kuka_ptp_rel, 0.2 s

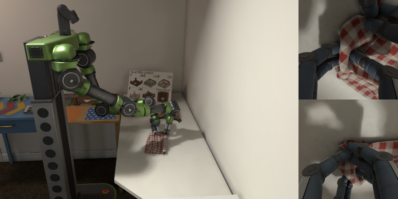R joints -25 48 36 37 -73 120, 626 109 21, -21 -3 -98, -15 -99 7, 0, tips 0 -5 143, 12 6 146, -12 5 146. L joints -9 9 98 28 -81 121, 556 109 14, 8 9 -99, 39 -92 -5, 7, tips 0 11 142, 12 -13 144, -12 -13 143. Torso joints 583. Base. Camera 426 -1431 914, 5 92 -38, 100 -5 0

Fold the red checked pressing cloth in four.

R: PTP_REL {A1 0.01, A2 0.12, A3 -0.25, A4 0.03, A5 0.08, A6 -0.08}
L: PTP_REL {A1 -0.36, A2 0.01, A3 -0.02, A4 -0.67, A5 0.46, A6 0.57}
L: GRIP(24.6)
L: SET_thumb({thumb_x 0.0, thumb_y 7.2, thumb_z 2.1})
L: SET_index({index_x 0.0, index_y -6.0, index_z 2.1})
L: SET_middle({middle_x 0.0, middle_y -4.7, middle_z 2.1})
